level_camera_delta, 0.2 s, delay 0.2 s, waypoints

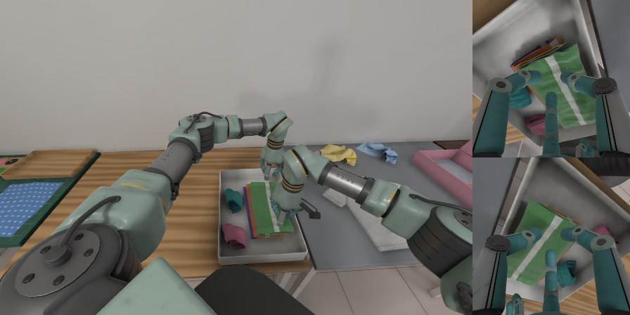R 153 530 336, -3 100 -1, -100 -3 -9, 31, tips 0 -23 147, 21 11 147, -20 11 146. L 138 531 537, -3 100 1, 100 2 9, 30, tips 0 23 147, 20 -12 147, -20 -12 147. Base. Head 37 39. Camera 1442, 0 63 77, 100 0 0

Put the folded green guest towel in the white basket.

R480472498501500498501i500500499m499500500 L482474500499500498501t500500500i500500500m500500500 B500499500 E495502
